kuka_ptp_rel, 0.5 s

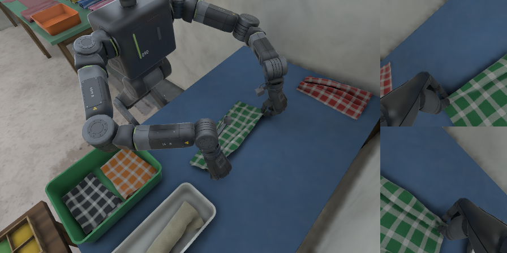R joints 75 34 -79 78 67 -79 44, 546 -184 24, -42 0 -91, 91 0 -42, 0, tips 14 36 125, 17 51 126, 6 45 65, -10 42 58, -22 41 52. L joints 72 28 -72 73 62 -83 42, 559 157 23, -43 0 -90, -90 0 43, 0, tips 14 -37 125, 17 -51 125, 6 -45 64, -10 -43 58, -22 -41 52. Torso joints 271. Base. Camera 778 -454 740, -48 39 -79, 74 66 -12

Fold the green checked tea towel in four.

R: PTP_REL {A1 0.05, A2 0.03, A3 0.03, A4 -0.03, A5 0.06, A6 -0.06, A7 -0.08}
R: GRIP(42.6)
R: SET_thumb({thumb_x -0.4, thumb_y -43.5, thumb_z 2.0})
R: SET_index({index_x -3.6, index_y 46.9, index_z 3.4})
R: SET_middle({middle_x 0.0, middle_y -1.5, middle_z 9.0})
R: SET_ring({ring_x 0.2, ring_y -1.3, ring_z 4.7})
R: SET_little({little_x -0.7, little_y 0.6, little_z 3.7})
L: PTP_REL {A1 0.03, A2 0.06, A3 -0.07, A4 0.39, A5 -0.37, A6 0.04, A7 0.35}
L: GRIP(43.3)
L: SET_thumb({thumb_x -0.6, thumb_y 42.0, thumb_z 3.1})
L: SET_index({index_x -3.1, index_y -44.6, index_z 3.1})
L: SET_middle({middle_x 0.0, middle_y -0.2, middle_z 6.3})
L: SET_ring({ring_x 0.1, ring_y 0.8, ring_z 4.7})
L: SET_little({little_x -0.4, little_y 1.0, little_z 3.6})
